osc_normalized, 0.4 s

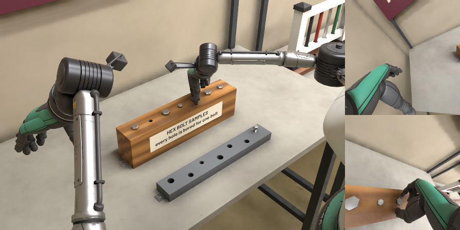R 583 -436 127, -1 0 -100, 60 -80 0, 20, tips 15 23 124, 16 72 125, 7 44 70, -10 41 61, -22 40 57. L 577 144 354, 0 0 -100, -100 0 0, 96, tips 15 12 123, 21 -106 124, 4 -106 125, -13 -107 122, -28 -104 102. Base. Camera 132 515 837, 39 -70 -60, -88 -48 -1

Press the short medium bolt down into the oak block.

[-0.043, -0.006, 0.103, 0.000, 0.000, 0.000, 0.92, 0.006, 0.083, -0.016, 0.007, -0.075, -0.013, -0.001, -0.002, -0.010, 0.001, 0.001, 0.004, 0.001, -0.002, -0.010, 0.000, 0.000, 0.000, 0.000, 0.000, 0.000, -1.00, 0.000, 0.000, 0.000, 0.000, 0.000, 0.000, 0.000, 0.000, 0.000, 0.000, 0.000, 0.000, 0.000, 0.000, 0.000, 0.000, 0.000, 0.000]
